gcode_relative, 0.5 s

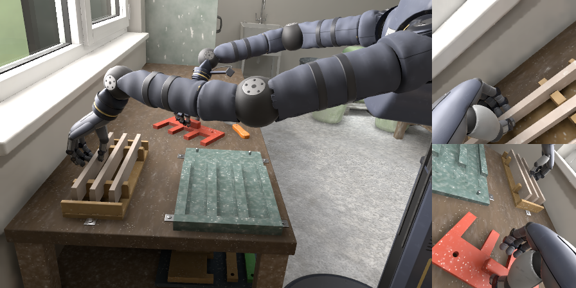R 647 -112 893, 0 0 -100, 27 96 0, 43, tips 16 17 125, 21 75 126, 4 75 126, -12 75 121, -27 77 109. L 760 283 913, -9 -7 -99, -97 -22 10, 7, tips 18 -37 124, 23 -59 123, 4 -58 120, -12 -69 122, -28 -71 109. Base. Camera 272 938 1325, 24 -88 -42, -95 -29 6

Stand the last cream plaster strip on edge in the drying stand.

T1 G91 G1 X3.8 Y-13.9 Z-3.2 A0.1 B0.0 C-0.5 S41.1
T1 M100 (thumb) -1.1 -1.6 0.0
T2 G91 G1 X0.0 Y0.0 Z0.0 A0.0 B0.0 C0.0 S0.0
